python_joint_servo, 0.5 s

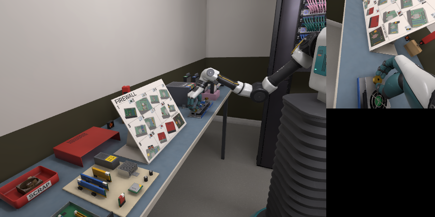R joints 32 19 86 40 -87 -33, 569 -291 55, 0 0 -100, 80 60 0, 16, tips 11 32 123, 24 63 125, 6 63 125, -10 41 57, -21 41 52. Torso joints 395. Base. Camera 563 854 479, 17 -92 -34, -99 -16 -6
arm.servo_j([0.565, 0.331, 1.500, 0.697, -1.526, -0.579])
arm.gripper.move(0.016)
arm.move_thumb(0.011, 0.032, 0.123)
arm.move_index(0.024, 0.063, 0.125)
arm.move_middle(0.006, 0.063, 0.125)
arm.move_ring(-0.010, 0.041, 0.057)
arm.move_little(-0.021, 0.041, 0.052)
torso.move(0.395)
base.move(0.000, 0.000, 0.000)

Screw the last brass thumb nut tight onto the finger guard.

arm.servo_j([0.531, 0.311, 1.548, 0.602, -1.489, -0.450])
arm.gripper.move(0.001)
arm.move_thumb(0.023, 0.055, 0.114)
arm.move_index(0.022, 0.049, 0.120)
arm.move_middle(0.005, 0.049, 0.119)
arm.move_ring(-0.010, 0.042, 0.056)
arm.move_little(-0.021, 0.041, 0.051)
